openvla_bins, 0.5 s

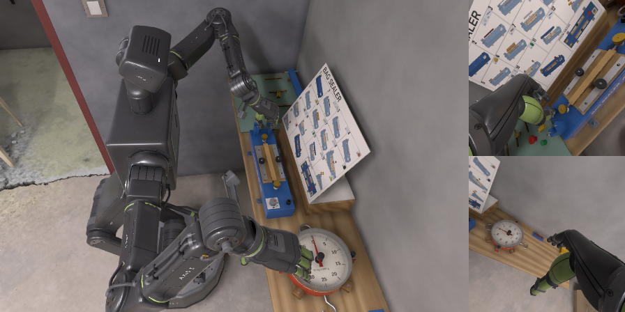R 80 210 684, -3 62 79, 100 -3 5, 96, tips 15 -12 123, 21 106 124, 4 106 125, -13 107 122, -28 104 102. L 123 -115 1297, 0 49 87, -99 -14 8, 7, tips 15 -31 124, 15 -62 126, 7 -43 74, -10 -40 66, -22 -39 59. Base. Camera 1095, 3 -62 -79

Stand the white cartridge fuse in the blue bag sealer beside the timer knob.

128 128 128 128 128 128 255 128 128 128 128 128 128 128 128 128 128 128 128 128 128 128 122 84 208 143 117 112 17 128 128 128 128 128 128 128 128 128 128 128 128 128 128 128 128 128 128
